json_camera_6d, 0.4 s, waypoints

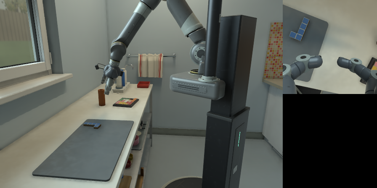R -213 -14 1207, -31 89 32, -15 -38 91, 29, tips 0 -27 158, 30 124 157, 0 25 160, -30 125 157. Camera 479, -1 -97 -26
{"arm": {"position": [-0.213, -0.014, 1.207], "rotation": [-0.939, -0.237, -0.251, -0.148, -0.379, 0.913], "gripper": 0.029, "thumb": [0.000, -0.027, 0.158], "index": [0.030, 0.124, 0.157], "middle": [0.000, 0.025, 0.160], "ring": [-0.030, 0.125, 0.157]}}

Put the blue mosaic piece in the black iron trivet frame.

{"arm": {"position": [-0.253, 0.037, 1.138], "rotation": [-0.970, -0.240, 0.028, 0.100, -0.293, 0.951], "gripper": 0.029, "thumb": [0.000, -0.028, 0.158], "index": [0.030, 0.124, 0.158], "middle": [0.000, 0.025, 0.161], "ring": [-0.030, 0.125, 0.157]}}
